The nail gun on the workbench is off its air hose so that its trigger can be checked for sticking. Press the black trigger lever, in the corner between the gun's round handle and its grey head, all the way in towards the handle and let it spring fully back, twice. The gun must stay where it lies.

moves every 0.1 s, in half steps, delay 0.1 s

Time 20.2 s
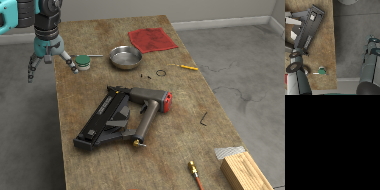C543 R445651429500600500403499476106t500436622i519562623m500562623r481562623

hold
R508502503500510500500t500503500i500496500m500496500r500496500
R519506509500524500500t500507500i500493500m500493500r500493500
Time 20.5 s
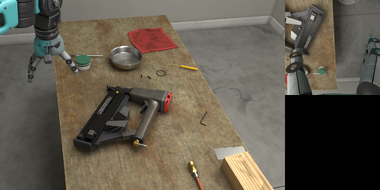C543 R445651429500600500403500477106t500436622i519562623m500562623r481562623

R538514516502546499500t500510500i500490500m500490500r500490500
R555520523502568499500t500511499i500490499m500490499r500490499
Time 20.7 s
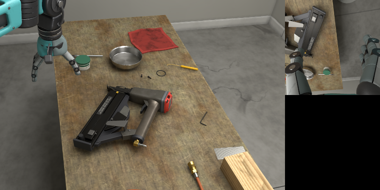C543 R448652431500600500401500488101t500441622i519557624m500557624r481557624

R568526528502586499500t500509499i500490499m500490499r500490499
R576530531504596498500t500507500i500496500m500496500r500496500
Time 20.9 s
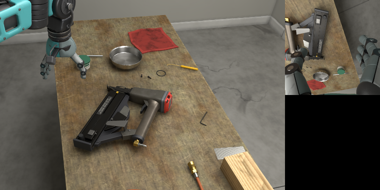C543 R456655434500600500403500524086t500448622i519549623m500549623r481549623

R579534532504600500500t500503500
R579536532504600500500t500504502i500495501m500495501r500495501
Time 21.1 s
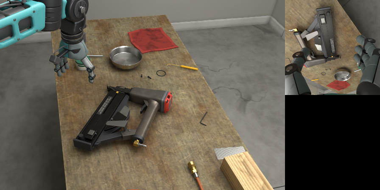C543 R462658436501600501413500550082t500451622i519547623m500547623r481547623

R577538533504600500500t500496500i500498500m500498500r500498500
R576542531504602500500t500499500
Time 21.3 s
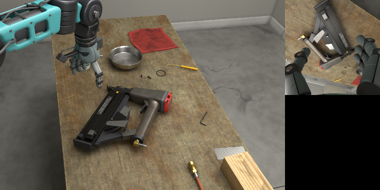C543 R471662440501600502437499578080t500451623i519546624m500546624r481546624

R575544529504602500500t500501499
R573544530504602500500t500514500i500494500m500494500r500494500
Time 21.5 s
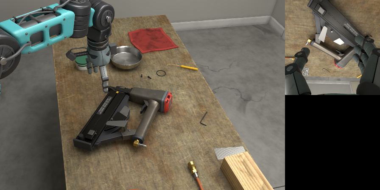C543 R479667443502600503470498595081t500450623i519545623m500545623r481545623

R573548530505602502500t500502499i500501500m500501500r500501500
R571550531507602501500t500500499i500501500m500501500r500501500
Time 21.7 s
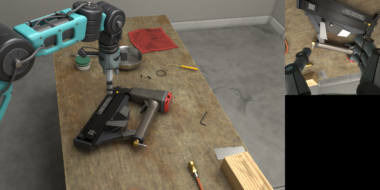C543 R487671446503600503507497600073t500455623i519543623m500543623r481543623

R569552530507602501500
R568554528508602503500
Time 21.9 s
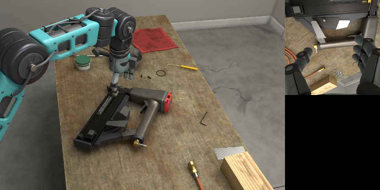C543 R494677449504600504543494590076t500454622i519545623m500545623r481545623

R567558526508602503500
R563560526508600503500
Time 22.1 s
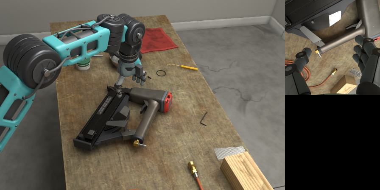C543 R502683452505600505573493568077t500453622i519545623m500545623r481545623

R558566526508600503500
R555570523508602503500
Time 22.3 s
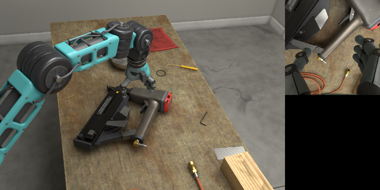C543 R508689455506600506593493537078t500453622i519545623m500545623r481545623

R546566519508592503500
R534556513508574503500
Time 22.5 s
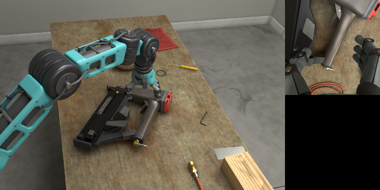C543 R514697457507600506600493501078t500453622i519545623m500545623r481545623

R521542508505554502500
R511528506503534501500
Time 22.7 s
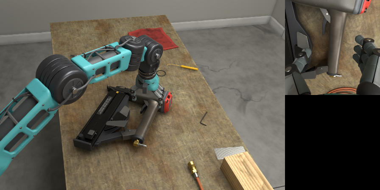C543 R517702458507600507597495477078t500453622i519545623m500545623r481545623

R504514505503518501500
hold
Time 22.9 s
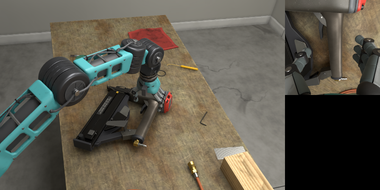C543 R518705459507599507594495467078t500453622i519545623m500545623r481545623

R500500500
hold
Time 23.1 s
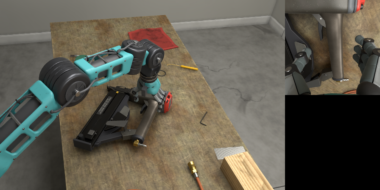C543 R518705459507599507594496465078t500453622i519545623m500545623r481545623

hold
R501508502
R503520505
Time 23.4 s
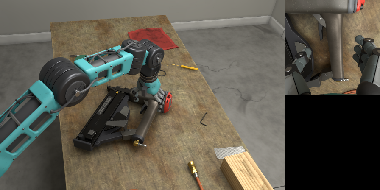C543 R518705459507599507594496465078t500453622i519545623m500545623r481545623

R505534506
R505546506
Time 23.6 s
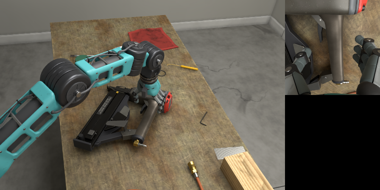C543 R519708460507599507594496465078t500453622i519545623m500545623r481545623

R506550504
R506544504t500501500
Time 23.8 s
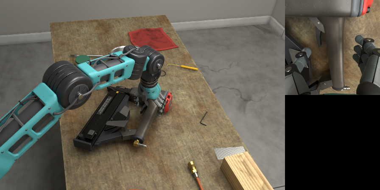C543 R519713460507599507594496465078t500453622i519545623m500545623r481545623

R505532502t500502500
R503522501t500508500i500497500m500497500r500497500
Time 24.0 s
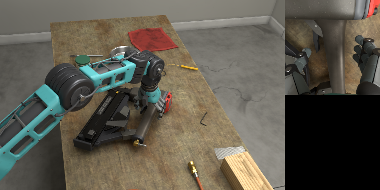C543 R520718461507599507594496465077t500453622i519545623m500545623r481545623

R500510500t500502500i500499500m500499500r500499500
Rt500504500i500498500m500498500r500498500
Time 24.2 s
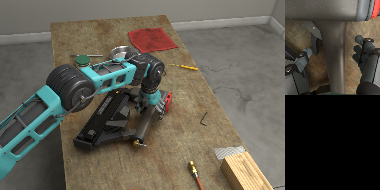C543 R520719461507599507594496465073t500456622i519544623m500544623r481544623

Rt500512500i500493500m500493500r500493500
R500500500t500500501i500499500m500499500r500499500
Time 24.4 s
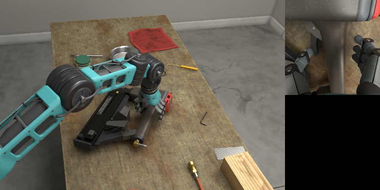C543 R520720461507599507594496465072t500457622i519544623m500544623r481544623

Rt500508500i500495500m500495500r500495500
Rt500518498i500491500m500491500r500491500
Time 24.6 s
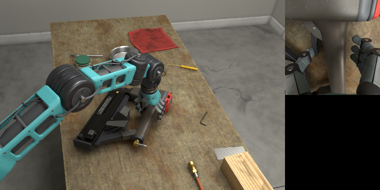C543 R520720461507599507594496465066t500460622i519541623m500541623r481541623

Rt500530494i500484499m500484499r500484499
hold
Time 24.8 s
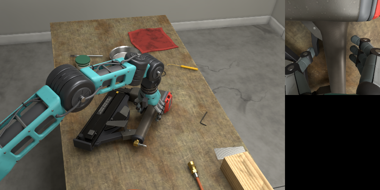C543 R520720461507599507594496466051t500467622i519533623m500533623r481533623

Rt500531490i500482497m500482497r500482497
Rt500529489i500481496m500481496r500480496
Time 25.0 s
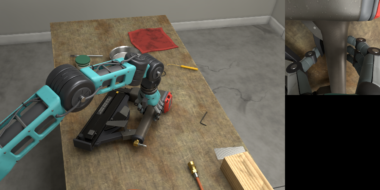C543 R520720461507599507594496466044t500472621i519531623m500531623r481531623

Ri500481496m500481496
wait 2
Rt500521494i500488498m500487498r500487498
Rt500506499i500496500m500496500r500496500
Rt500499500i500501500m500501500r500501500
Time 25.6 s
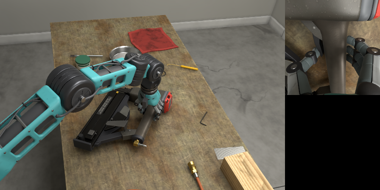C543 R520720460507599507594496466043t500471621i519529623m500529623r481529623

hold
Rt500501500i500501500m500501500r500501500
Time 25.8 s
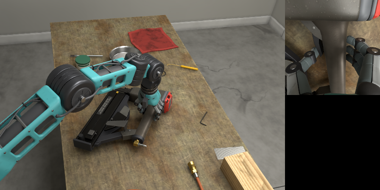C543 R520720460507599507594496466048t500468622i519530623m500530623r481531623

Rt500503500i500501500m500501500r500501500
Rt500502500i500503500m500503500r500503500
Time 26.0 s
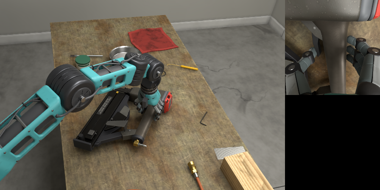C543 R520720461507599507594496466052t500465622i519531623m500532623r481532623

Rt500498500i500507500m500507500r500507500
Rt500494500i500509500m500509500r500510500
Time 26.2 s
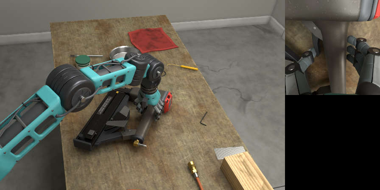C543 R520720461507599507594496466054t500463622i519532623m500533623r481533623

Rt500493500i500509500m500509500
Rt500493500i500505500m500505500
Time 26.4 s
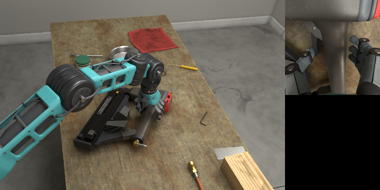C543 R520720461507599507594496465066t500459622i519539623m500539624r481540624

hold
Rt500504500i500498500m500498500r500498500
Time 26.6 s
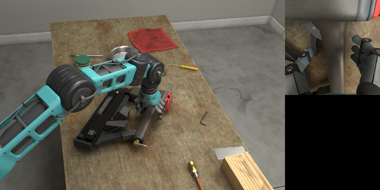C543 R520720460507599507594496465070t500456622i519541623m500541624r481542624

Rt500509500i500494500m500495500r500495500
Rt500513500i500491500m500491500r500491500
Rt500511500i500489500m500489500r500489500
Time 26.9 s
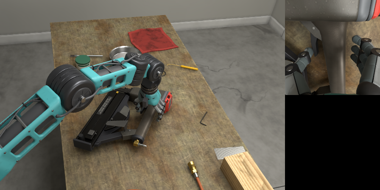C543 R520720461507599507594496465064t500460622i519538623m500539624r481539623

Rt500497500i500488500m500489500r500489500
Ri500489500m500489500r500488500
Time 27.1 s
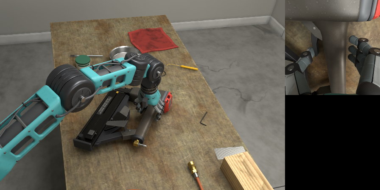C543 R520720461507599507594496465057t500462622i519534623m500534624r481534624

Rt500505499i500499499m500499499r500499499
Rt500521497i500496499m500496499r500496499
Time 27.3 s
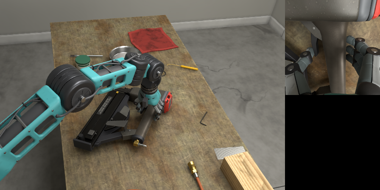C543 R520720460507599507594496465055t500458622i519528624m500528624r481529624

Rt500534492i500491497m500491497r500491497
Rt500532492i500487497m500488497r500488497
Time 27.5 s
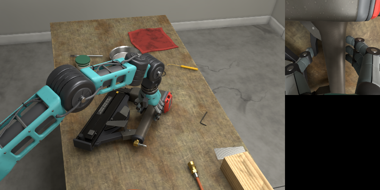C543 R520720461507599507594496465053t500461622i519529623m500530623r481530623

Rt500530490i500479495m500480495r500480495
Rt500527491i500478495m500478495r500478495
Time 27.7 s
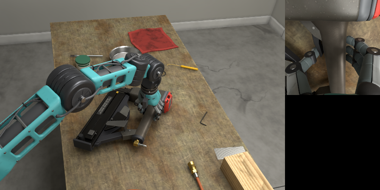C543 R520720460507599507594496466043t500470621i519528623m500529623r481529623

hold
Rm500480495r500480495
Ri500480495
Rt500520494i500486497m500486497r500486497
Rt500506499i500496499m500496499r500496499
Rt500499500i500501500m500501500r500501500
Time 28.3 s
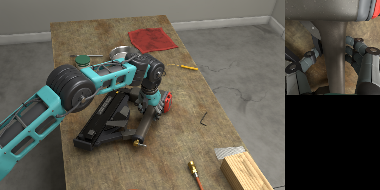C543 R520720460507599507594495466044t500469621i519527623m500527623r481527623

hold
hold
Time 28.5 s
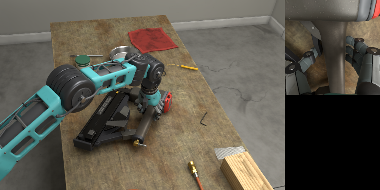C543 R520720460507599507594496466049t500466621i519529623m500529623r481529623

Rt500503500i500499500m500499500r500499500
Rt500502500i500502500m500502500r500502500
